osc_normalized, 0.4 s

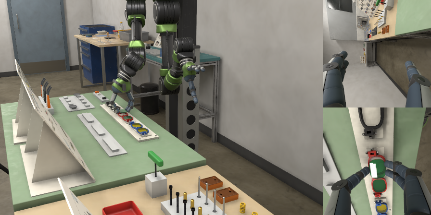R 384 367 925, 0 0 -100, -100 -2 0, 32, tips 0 -25 145, 12 24 147, -12 25 146. L 163 691 1086, 17 94 -31, -5 -31 -95, 126, tips 0 75 145, 12 -74 147, -12 -74 147. Base. Camera 862 1908 1429, -39 -87 -30, -91 41 -2

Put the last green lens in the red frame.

[0.004, -0.002, -0.020, -0.021, 0.006, 0.000, 0.49, 0.000, -0.057, 0.014, 0.000, 0.048, 0.008, 0.000, 0.049, 0.011, 0.000, 0.000, 0.000, 0.000, 0.000, 0.000, -1.00, 0.000, 0.000, 0.000, 0.000, 0.000, 0.000, 0.000, 0.000, 0.000, 0.000, 0.000, 0.000]
